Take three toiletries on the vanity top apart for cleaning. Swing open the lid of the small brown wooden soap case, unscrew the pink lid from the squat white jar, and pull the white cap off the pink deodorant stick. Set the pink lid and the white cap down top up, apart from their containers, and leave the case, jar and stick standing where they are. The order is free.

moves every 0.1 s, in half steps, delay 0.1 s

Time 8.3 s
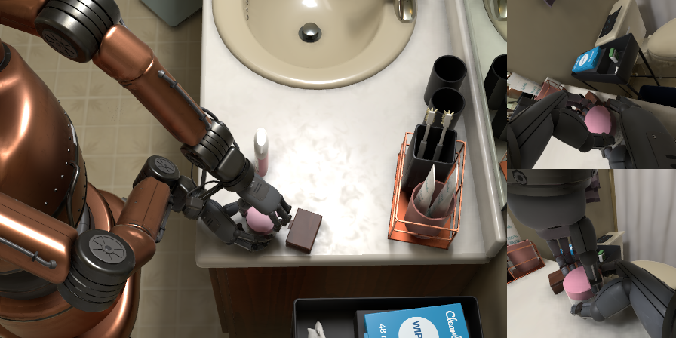C563 R498822386585548522526498403052t512508605i520573605m505573605r492536547e436759342 L498814386500600500409500540052t517494605i519430605m504429605r490434602e430710416

L500496500502428499500t499501500i500499500m500499500r500499500
L503494500502418499500t499503500i501497500m500497500r500497500
L506492501500412497500r500497500
L504492499500410497500t496491500i499504500m500502500r500500501e444600445
L502494496500412497500t498470496i499515499m500508499r500501500e482590484
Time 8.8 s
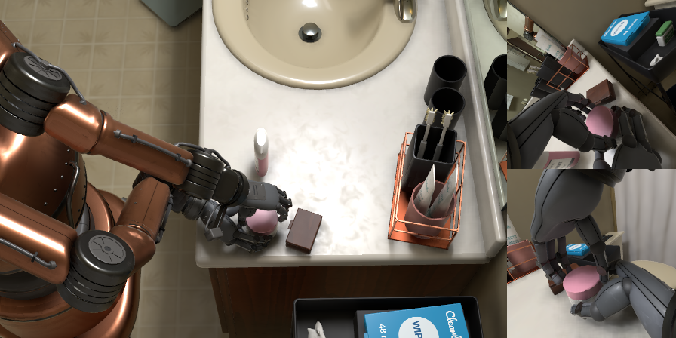C563 R498822386585548521525498403052t513508605i520573605m505573605r492536547e436759342 L498814386499600500403499477059t516498605i519427605m503426605r490432602e412723394

L502498499500416497500t500462493i499520498m500511499
L501502504502434499500t502475497i499511499m500505499r500497500
L498506507503454500500t502500501i499495501m500496500r500491500
L498506507500476500500t501513500i499487500m500491500r500487500
L501506507500496500500t501517500i499486500m500491500r500489500
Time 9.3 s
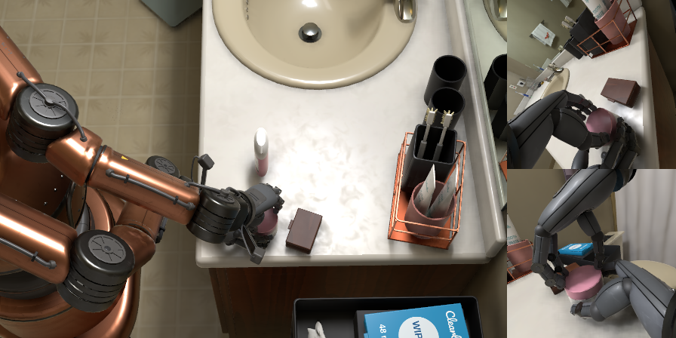C563 R498822386585548522525498403052t513508605i520573605m505573605r492536547e436759342 L498813385500600500437500422044t512486605i518432606m503428605r490430602e415741396

L501506507500520503500t501520499i500486499
L500502503500544503500t501518498i500495499
L498502501501570502500t500515497i500500499
L497502503501592502500t499514497i500502500
L495502504500602503500
